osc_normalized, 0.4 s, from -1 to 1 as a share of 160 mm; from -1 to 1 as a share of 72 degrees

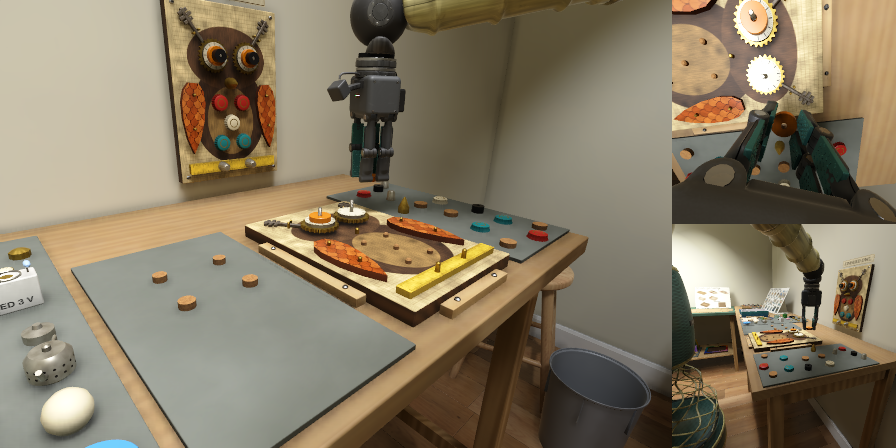R 730 -279 876, 0 0 -100, 92 -39 0, 28. Camera 288 202 1008, 69 -64 -34, -67 -74 3

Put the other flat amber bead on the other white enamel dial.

[-0.106, 0.303, -0.038, -0.006, -0.002, 0.006, 0.68]
